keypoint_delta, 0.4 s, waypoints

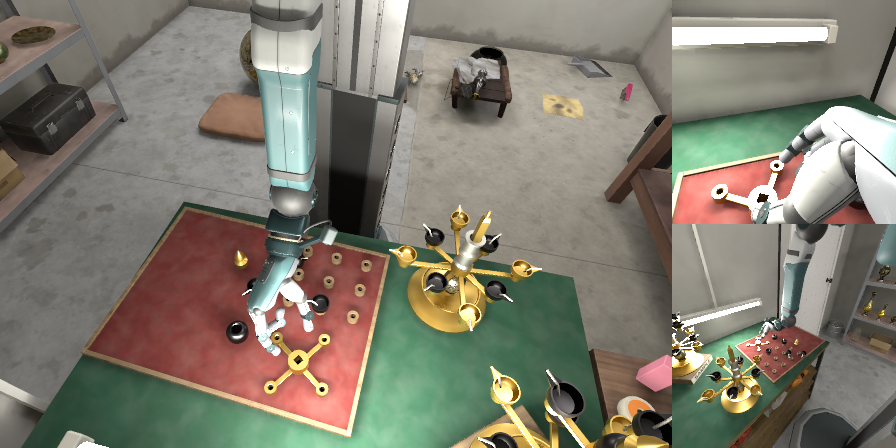R -54 610 261, 39 78 -49, -78 0 -63, 32, tips 15 14 124, 15 79 125, 6 43 74. Base. Camera 700, 3 77 64, 100 -3 0

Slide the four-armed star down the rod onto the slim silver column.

R507551483506499502500499495t500500500i500500500m500500500 B500500500
